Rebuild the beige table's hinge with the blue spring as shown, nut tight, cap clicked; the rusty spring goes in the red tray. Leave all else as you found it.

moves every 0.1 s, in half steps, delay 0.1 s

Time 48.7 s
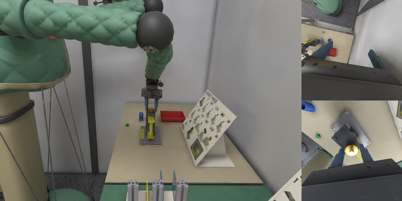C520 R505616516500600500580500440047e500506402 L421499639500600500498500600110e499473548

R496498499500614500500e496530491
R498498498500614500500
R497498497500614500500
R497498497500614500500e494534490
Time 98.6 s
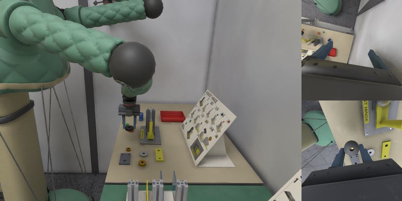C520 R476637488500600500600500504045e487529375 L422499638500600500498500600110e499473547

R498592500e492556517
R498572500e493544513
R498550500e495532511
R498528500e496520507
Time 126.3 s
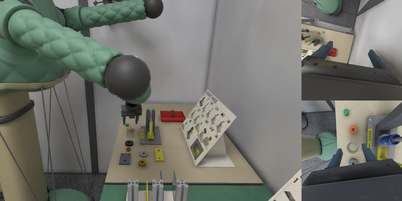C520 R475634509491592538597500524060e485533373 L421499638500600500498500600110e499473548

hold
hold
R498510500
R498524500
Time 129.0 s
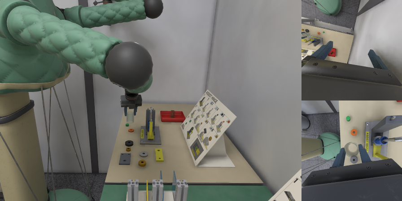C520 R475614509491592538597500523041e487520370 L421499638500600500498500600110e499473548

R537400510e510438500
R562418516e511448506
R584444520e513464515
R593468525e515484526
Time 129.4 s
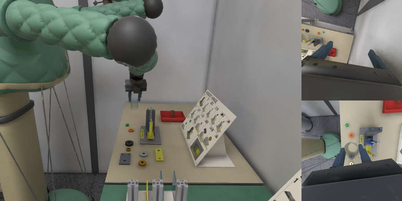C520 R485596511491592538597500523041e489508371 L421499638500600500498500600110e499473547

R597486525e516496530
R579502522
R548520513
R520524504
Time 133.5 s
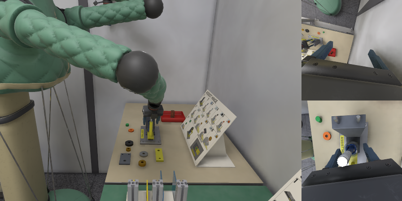C520 R505636516491592538597500523068e490531383 L421499638500600500498500600110e499473548

R500424500
R498398500e507448487
R498384500e507438485
R493386496e505442487
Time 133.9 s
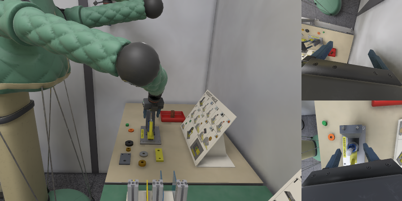C520 R505620516491592538597500523068e491520379 L421499638500600500498500600110e499473548

R478412481494502499500e500446480
R457440462488506497500
R433472442484508497500
R419492429482508496500
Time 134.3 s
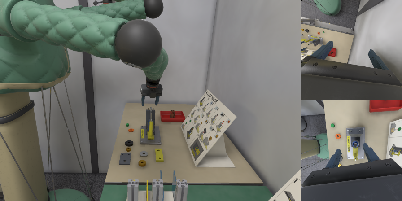C520 R499604511493594533598499521068e490510373 L421499638500600500498500600110e499473548

R413510421482508498500
R415524422482510498500e483500467
R427552433482510498500e489516483
R440576446480510498500
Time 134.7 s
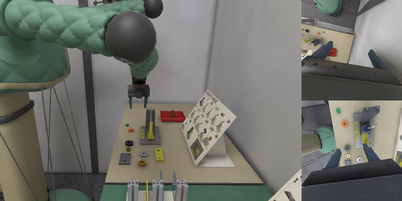C520 R482607496497598522599499514068e486510366 L421499638500600500498500600110e499473548

R463596465482508500500
R480608481482508500500
R492612490482508498500e514562548
R495606495482508498500e516558559
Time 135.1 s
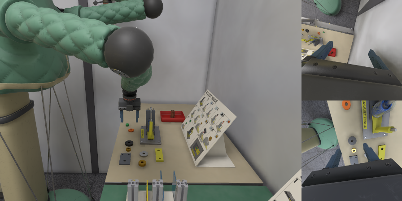C520 R476628489499600509600500508068e487522372 L421499638500600500498500600110e499473547

R497584495486508499500e512546550
R498556498490506498500e505536532
R498528498
hold
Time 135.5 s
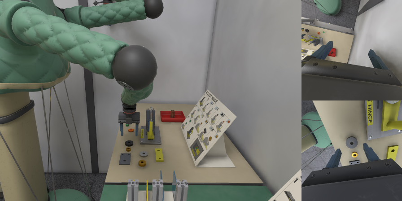C520 R476644489500600500600500503068e489529379 L422499638500600500498500600110e499473548

hold
hold
hold
hold
hold
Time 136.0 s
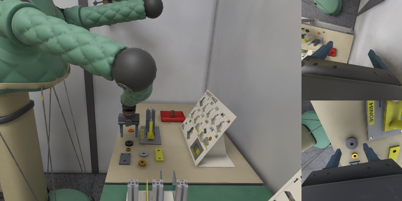C520 R476644488500600500600500503068e489529379 L421499638500600500498500600110e499473547

R500498500
hold
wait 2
R498510500
R498524500
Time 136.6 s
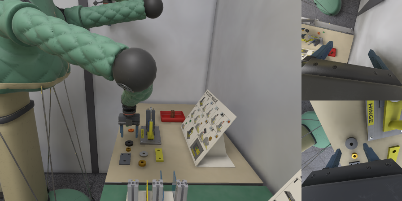C520 R476644489500600500600500503068e489530379 L421499638500600500498500600110e499473548

R498538500
R498542502
R498536502
R498522500
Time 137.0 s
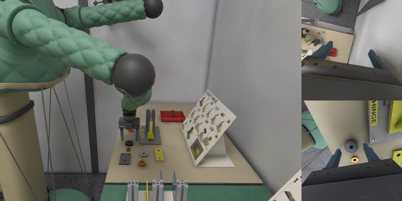C520 R476653489500600500600500503068e488535380 L421499638500600500498500600110e499473547

R498508500
hold
hold
hold
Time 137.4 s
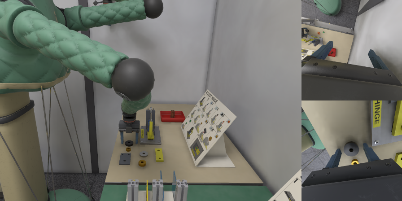C520 R476655489500600500600500503068e487536381 L421499638500600500498500600110e499473548

R498498500500500500460
R498498500500500500460
R498498500500500500460
R498498498500500500460
R498498498500500500490
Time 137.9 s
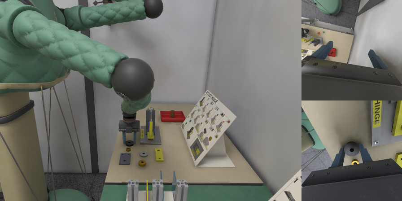C520 R476655489500600500600500503045e487536381 L421499638500600500498500600110e499473547

R498498500500500500490
R498490500500500500490
R498472500e508480502
R498446500
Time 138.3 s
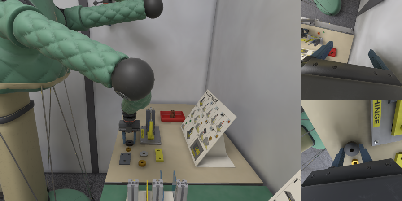C520 R476653489500600500600500503045e488535380 L421499638500600500498500600110e499473547

R498416500
R496396499
R498388500e508432481
R498392500e509430488
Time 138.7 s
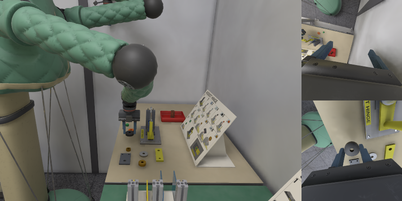C520 R476634489500600501600500503045e489524376 L421499638500600500498500600110e499473548

R501386504e508430492
R508392512e508436500
R523402524e512442513
R542418540
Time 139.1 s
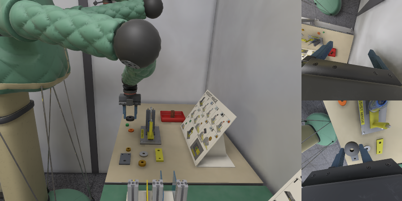C520 R479612491500600500600500503045e491509376 L421499638500600500498500600110e499473548

R557438556
R569460568
R574480574
R574492574
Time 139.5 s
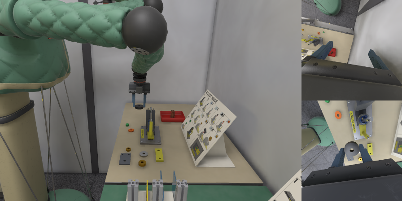C520 R492603504499600500600501503045e496505386 L421499638500600500498500600110e499473547

R570498571e523504573
R557508556e517510561
R533520534
R513522513
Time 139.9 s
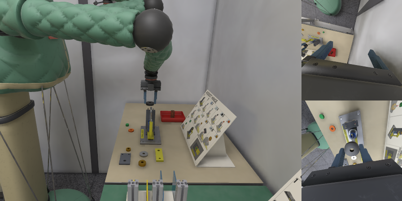C520 R504606516499600500600501503045e499506398 L422499639500600500498500600110e499473548

R502510500
hold
hold
hold
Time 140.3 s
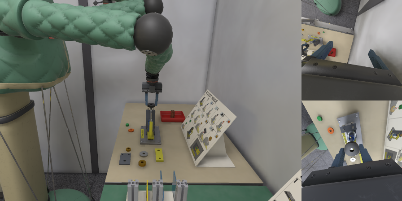C520 R505607516500600500600500503045e499507399 L421499638500600500498500600110e499473548

hold
R498500500
R496504499
R496508499
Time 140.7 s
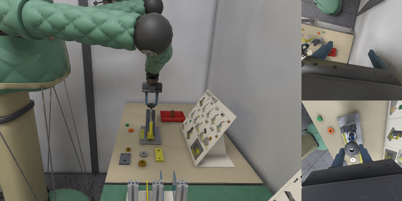C520 R505608517500600500600500503045e499507399 L421499639500600500498500600110e499473548

R497510497
R498506498
hold
hold
